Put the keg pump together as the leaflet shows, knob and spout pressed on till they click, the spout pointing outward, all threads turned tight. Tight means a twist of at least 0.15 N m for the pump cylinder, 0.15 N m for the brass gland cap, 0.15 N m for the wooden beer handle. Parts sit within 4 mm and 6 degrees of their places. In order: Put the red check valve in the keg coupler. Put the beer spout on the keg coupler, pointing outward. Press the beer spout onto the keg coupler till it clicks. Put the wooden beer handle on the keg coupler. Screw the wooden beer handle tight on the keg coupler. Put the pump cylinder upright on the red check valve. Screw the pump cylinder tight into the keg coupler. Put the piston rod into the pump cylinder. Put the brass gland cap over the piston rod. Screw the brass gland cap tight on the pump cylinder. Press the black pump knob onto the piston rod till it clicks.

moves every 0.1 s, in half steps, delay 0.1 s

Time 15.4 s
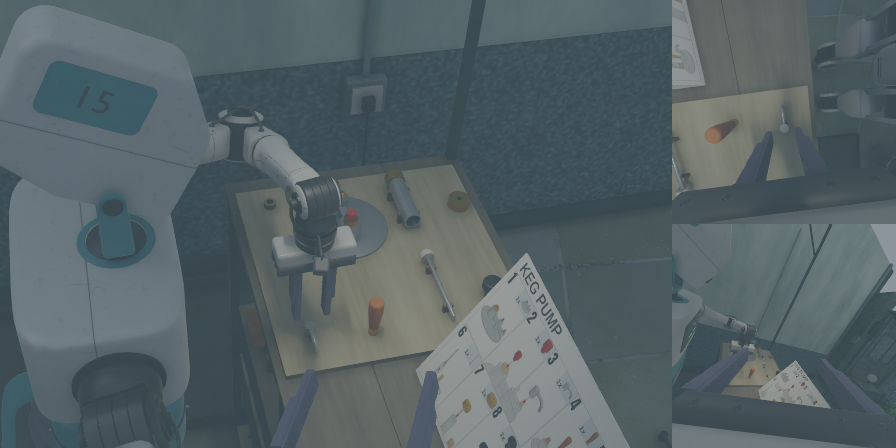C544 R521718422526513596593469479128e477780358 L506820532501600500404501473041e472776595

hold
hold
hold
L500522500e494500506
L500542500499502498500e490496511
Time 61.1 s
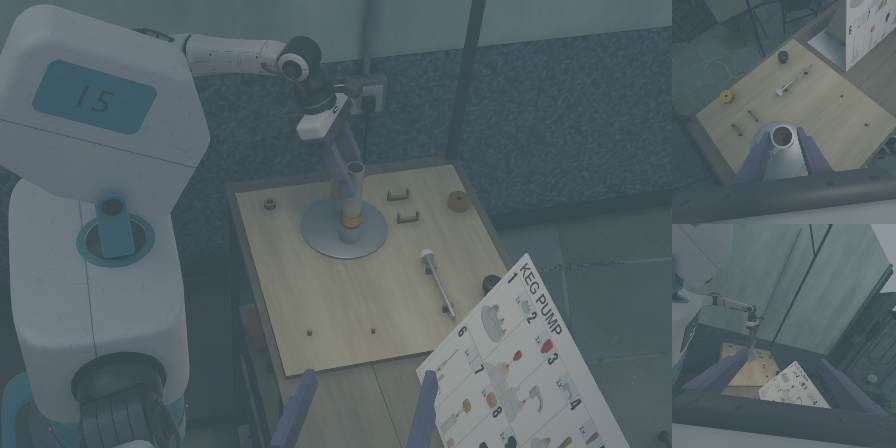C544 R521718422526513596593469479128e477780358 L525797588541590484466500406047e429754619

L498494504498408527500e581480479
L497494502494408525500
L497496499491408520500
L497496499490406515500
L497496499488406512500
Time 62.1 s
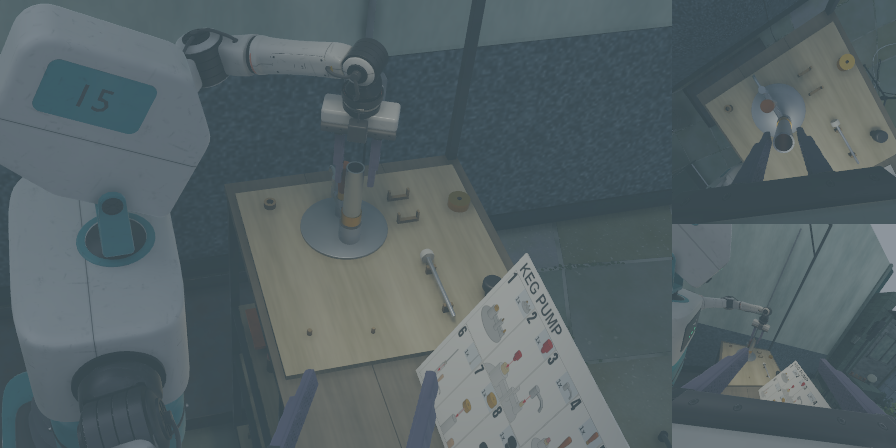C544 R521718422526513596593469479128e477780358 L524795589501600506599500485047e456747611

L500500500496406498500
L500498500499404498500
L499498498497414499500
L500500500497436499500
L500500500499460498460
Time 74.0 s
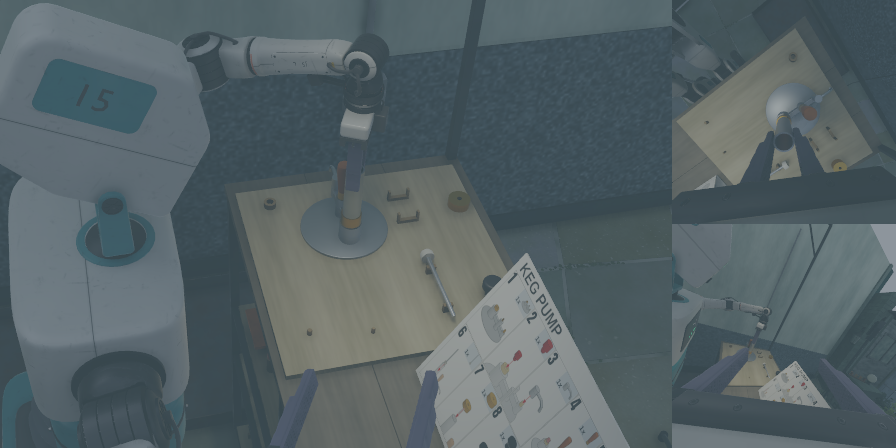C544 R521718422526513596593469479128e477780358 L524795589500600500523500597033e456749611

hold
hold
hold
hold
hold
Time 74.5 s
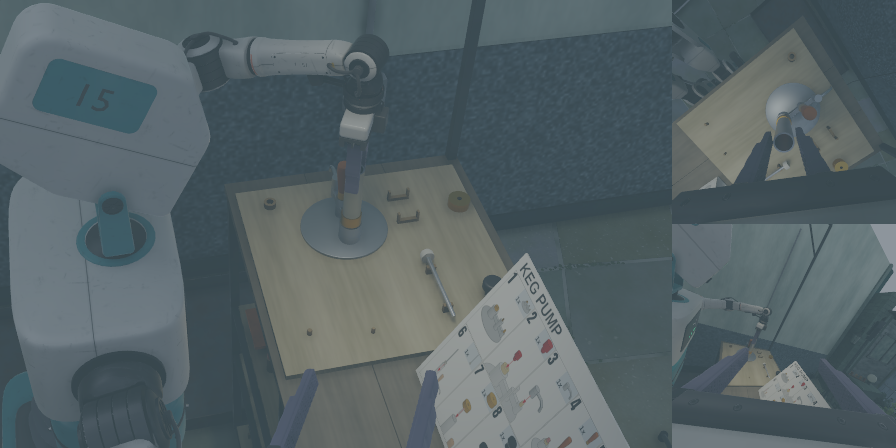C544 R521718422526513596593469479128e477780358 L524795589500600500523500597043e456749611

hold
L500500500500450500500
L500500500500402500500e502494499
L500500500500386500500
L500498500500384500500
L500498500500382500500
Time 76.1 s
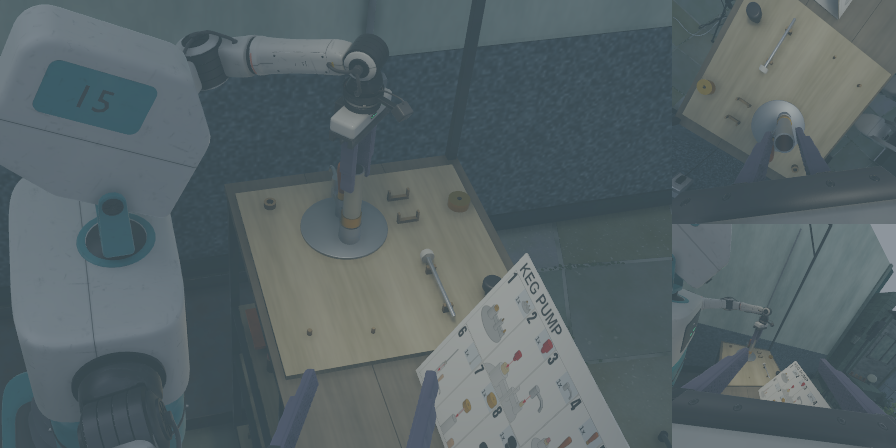C544 R521718422526513596593469479128e477780358 L524795589500600500446500416043e456749611

L500500500500384500500
L500500500500384500500
L500500500500382500500
L500500500500382500500e500496500
L500500500500384500500
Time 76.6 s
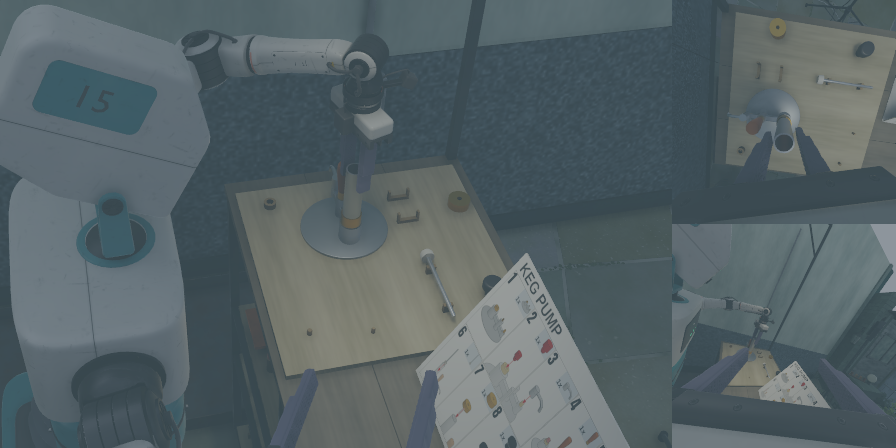C544 R521718422526513596593469479128e477780358 L524795589500600500561500421043e456748611

L500500500500384500500
L500500500500384500500
L500500500500382500500e500496500
L500500500500382500500
L500500500500384500500
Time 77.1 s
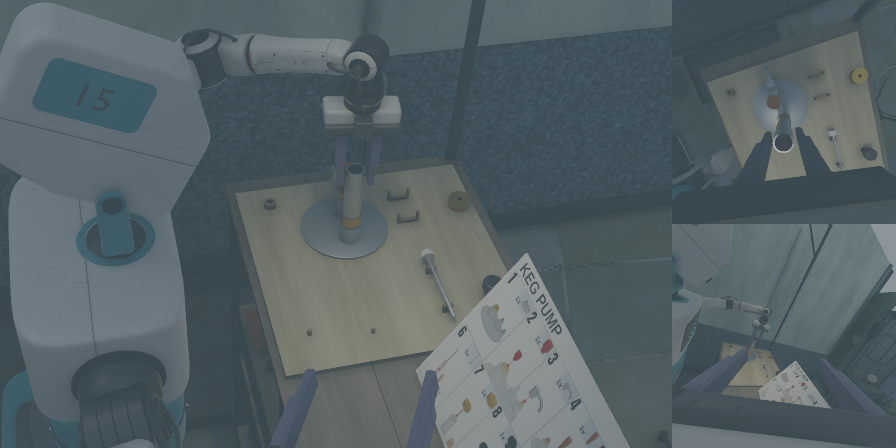C544 R521718422526513596593469479128e477780358 L524795589500600500600500509043e455748611

L500500500500388500500
L500500500500410500500
L500500500500436500460
L500500500500466500460
L500500500500490500460
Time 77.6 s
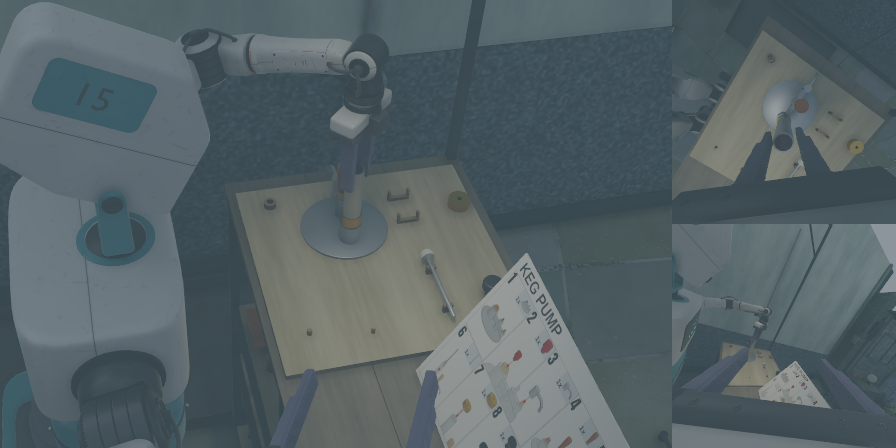C544 R521718422526513596593469479128e477780358 L524795589500600500551500586043e455748611

hold
L500500500500500500461
hold
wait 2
L500500500500550500500e502496499
L500502500500600500500
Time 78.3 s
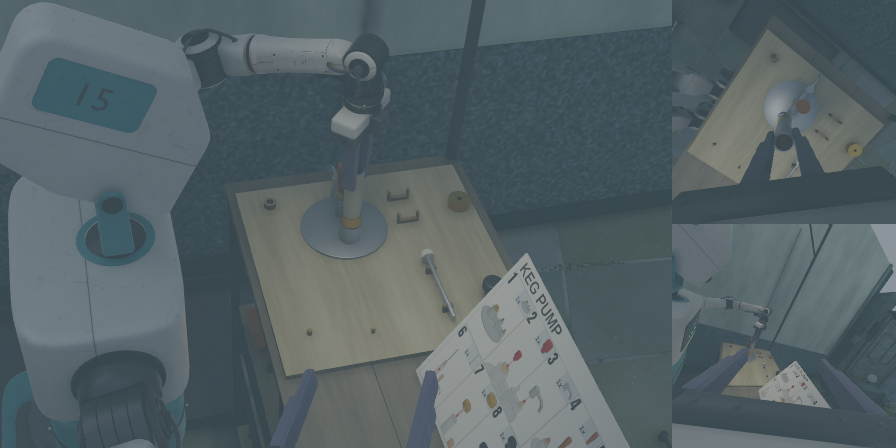C544 R521718422526513596593469479128e477780358 L524795589500600500550500587033e455748611

L500502500500616500500
L500502500500616500500
L501502502500618500500
L501502502500618500500e502494499
L501502502500616500500
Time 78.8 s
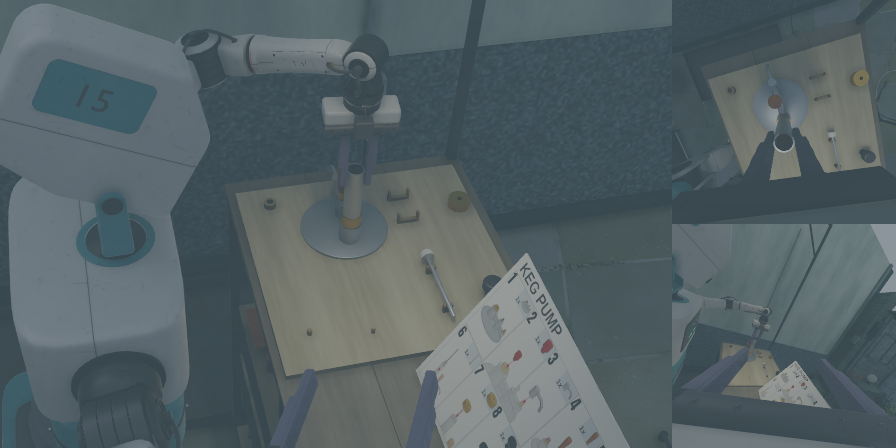C544 R521718422526513596593469479128e477780358 L524795589500600500600500501033e455748611

L501502502500616500500
L501502502500618500500
L501502502500618500500
L501502502500616500500
L503502501500616500500
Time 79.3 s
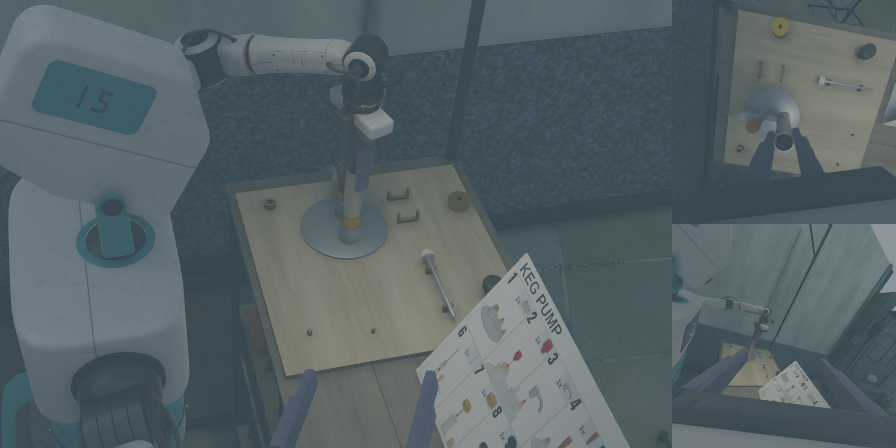C544 R521718422526513596593469479128e477780358 L524795589500600500545500411033e455748611

L502502499500618500500
L502502499500618500500
L500504500500618500500
L500504500500618500500e500496500
L502504499500616500500
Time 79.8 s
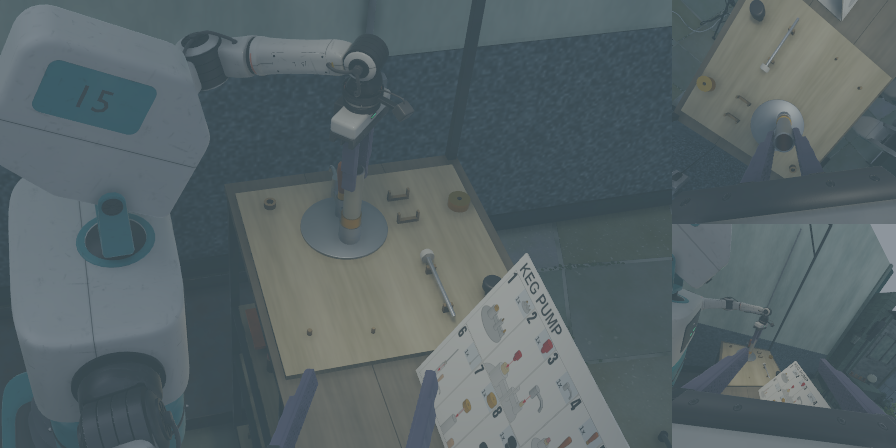C544 R521718422526513596593469479128e477780358 L524795589500600500440500420033e456749611

L502504499500616500500
L502504499500618500500
L500504500500618500500
L500504500500618500500
L500504500500618500500
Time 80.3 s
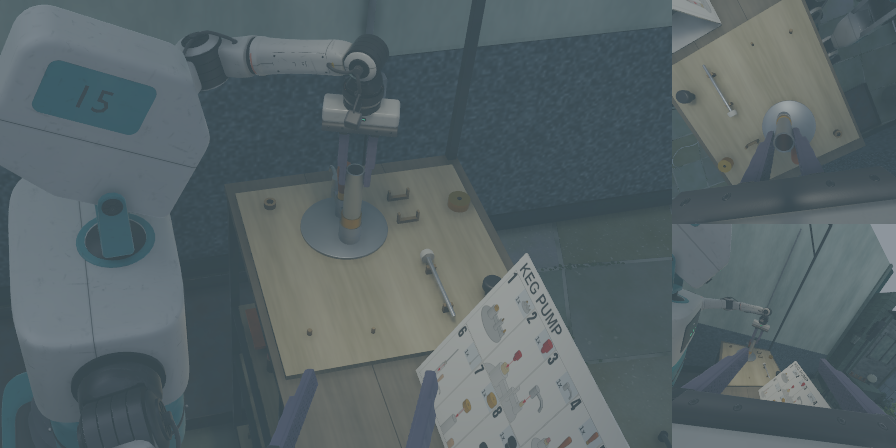C544 R521718422526513596593469479128e477780358 L524795589500600500400500507033e456749611

L500504500500616500500
L500504500500616500500e500496500
L500504500500618500500
L500504500500612500500
L500504500500588500500
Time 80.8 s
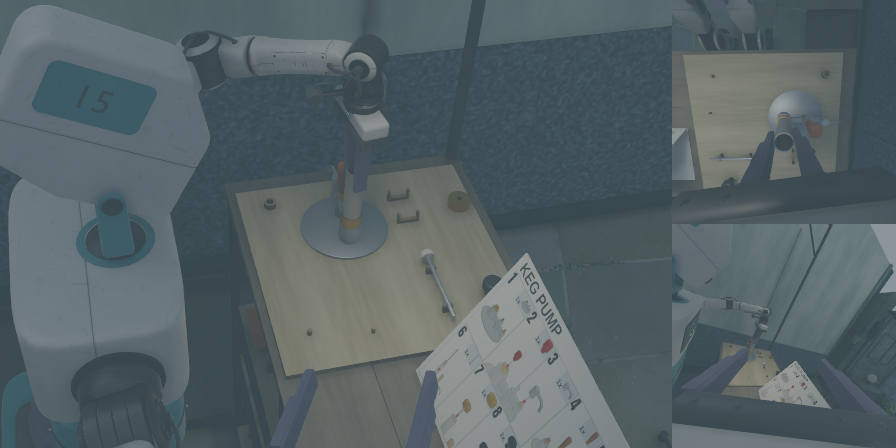C544 R521718422526513596593469479128e477780358 L524795589500600500473500596033e456749611

L500504500500560500500
L500504500500532500500
hold
hold
L500504500500504500518
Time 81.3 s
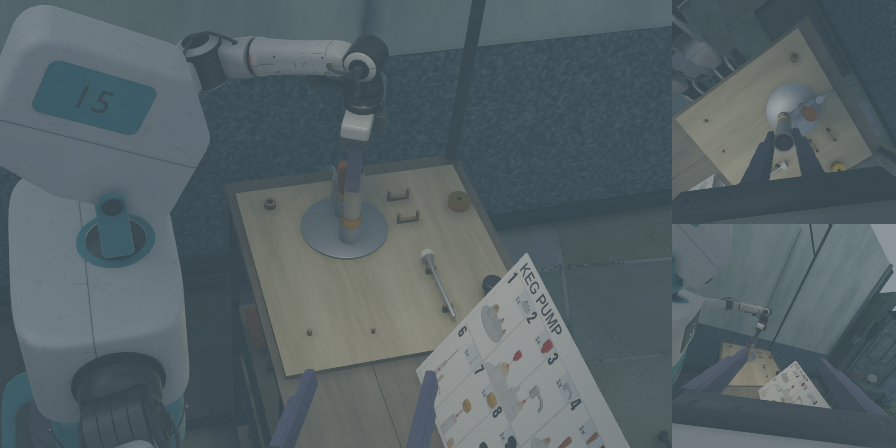C544 R521718422526513596593469479128e477780358 L524796589500600500519500598033e456749611

hold
hold
hold
L500494500
L500470500e505482497
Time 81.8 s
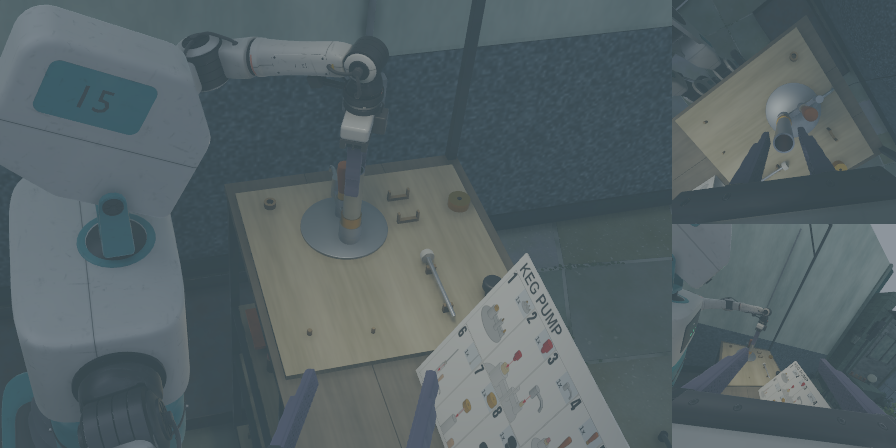C544 R521718422526513596593469479128e477780358 L524796589500600500521500598051e456749611

L502446496500494500470e509462492
L518446475500468500500e524452481
L534458456502438499500e538454470
L539476453502418499500e540468469
L533494459501406497500e529480475
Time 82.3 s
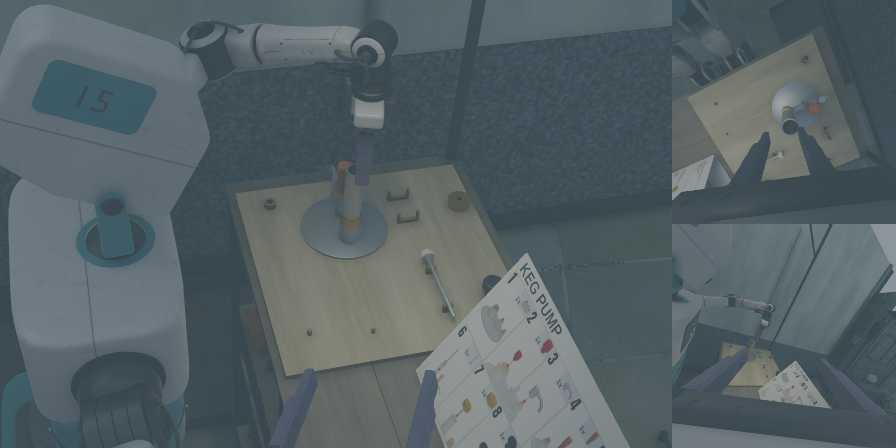C544 R521718422526513596593469479128e477780358 L528785584500600501497499600050e460740607

L529504463501402495500e525490480
L528504465501402495500e525494480
L529508463500402496500
L529510466499402494500
L529510466499402494500
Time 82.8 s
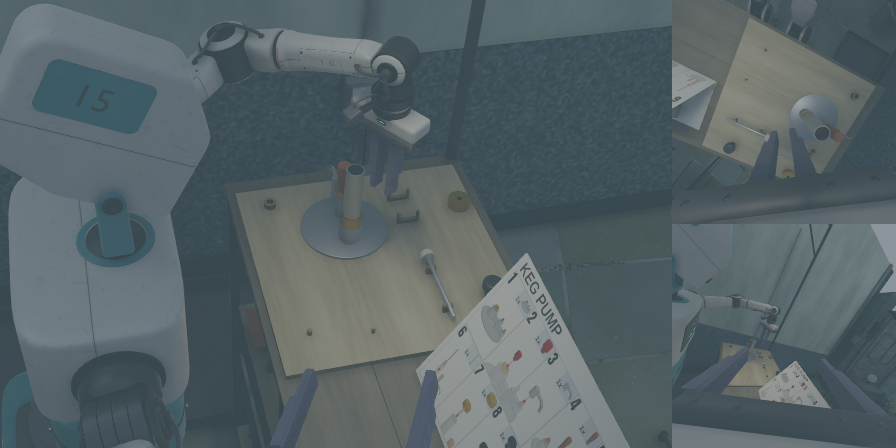C544 R521718422526513596593469479128e477780358 L537785573502600503419500558021e469737600

L529510466499402494500
L529512466499402494500
L527514467498402492500
L527514467498402492500
L528516469498402492500
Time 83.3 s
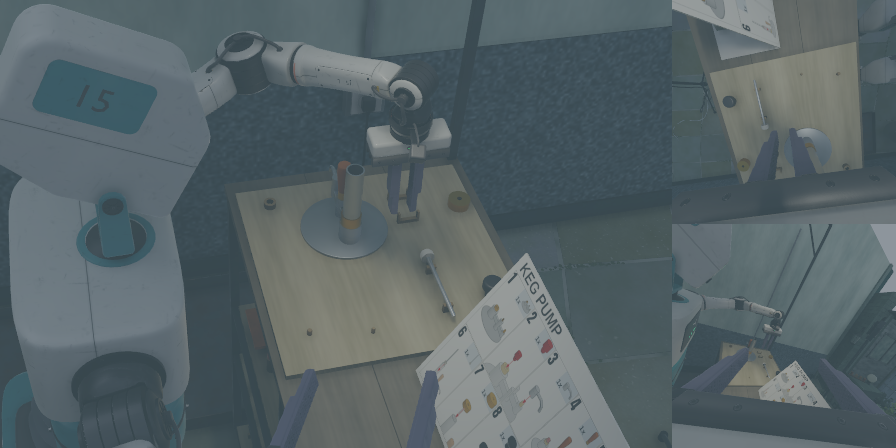C544 R521718422526513596593469479128e477780358 L544788565504600505402505479021e476737594

L530518468497402490500e521496473
L528518469497402490500
L526518470497402490500
L526520470497402490500
L526522470495402489500
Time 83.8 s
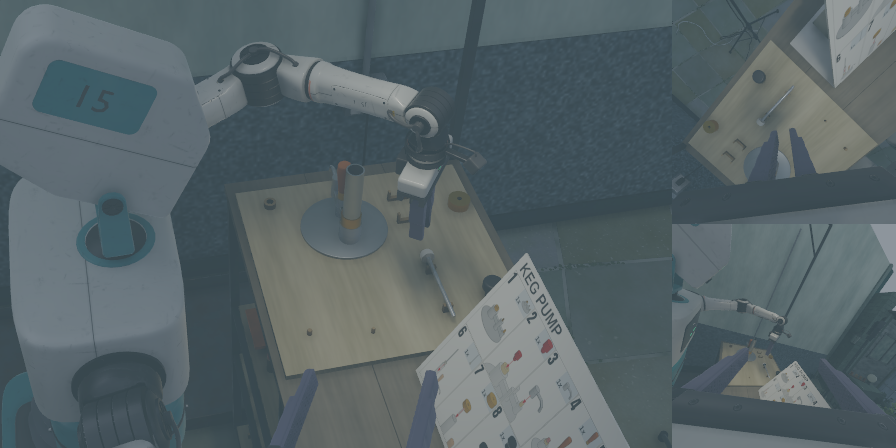C544 R521718422526513596593469479128e477780358 L552793556506600507469509405021e482737586

L526524470495402489500
L526524473494404490500
L527526474493404488500
L525528475494402487500
L523530477494402487500
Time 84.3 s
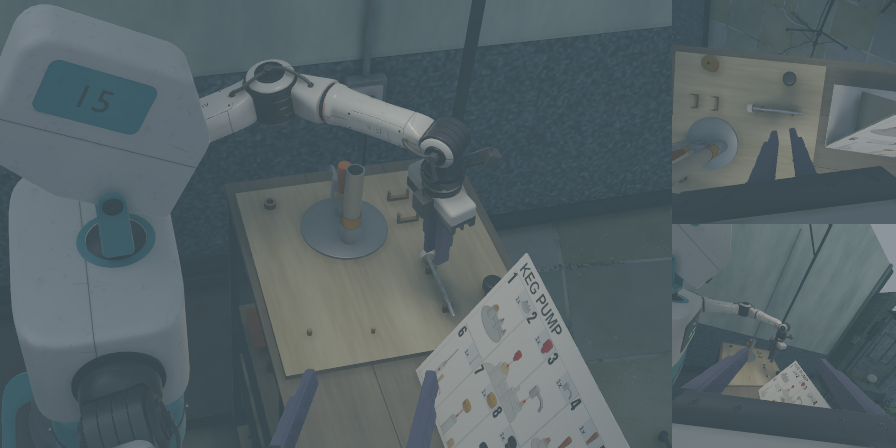C544 R521718422526513596593469479128e477780358 L560800548508599509557502418021e488739577

L523532477493402488500
L523536479493404488500
L522544482493408488500
L522552486493414488500
L516550492495440491500
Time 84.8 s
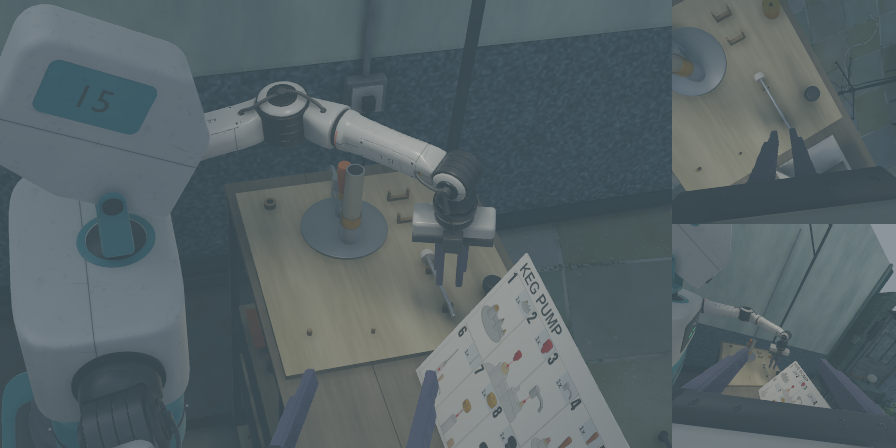C544 R521718422526513596593469479128e477780358 L565808542510599511599492487021e492744569

L510540497499470494500
L504522500
hold
hold
hold
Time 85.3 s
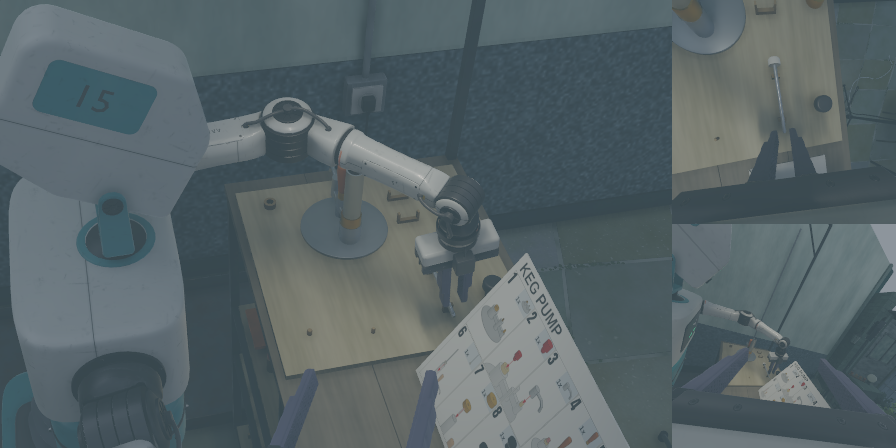C544 R521718422526513596593469479128e477780358 L568818541511599513596486525021e494749566

L502518503
L505538504498500501500
L505548504
L505544504
L503534505
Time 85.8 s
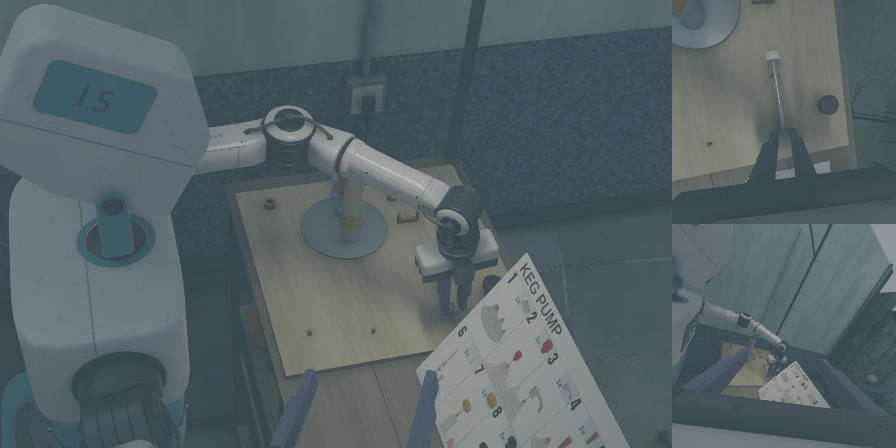C544 R521718422526513596593469479128e477780358 L569825542511599512596487525021e494752566

L502524503
L502512503
hold
L500500500
L500500500500500500479
hold
L500500500
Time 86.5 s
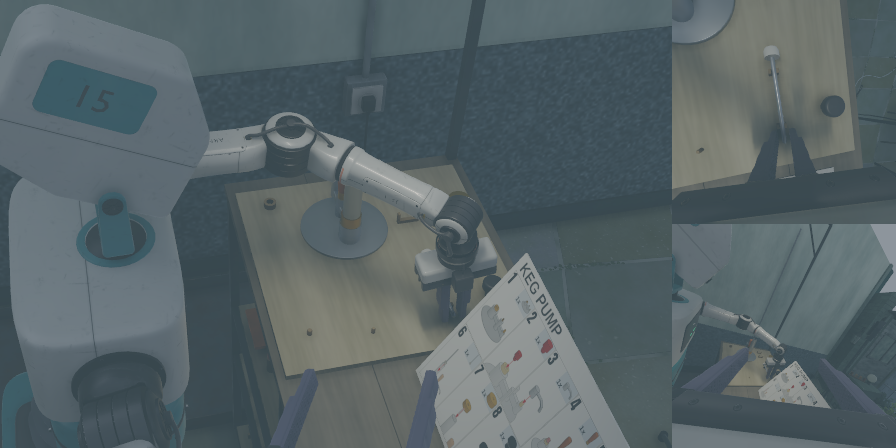C544 R521718422526513596593469479128e477780358 L570831542511599512596487525021e494755565

hold
hold
hold
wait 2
L500488500
L498472501499500498500
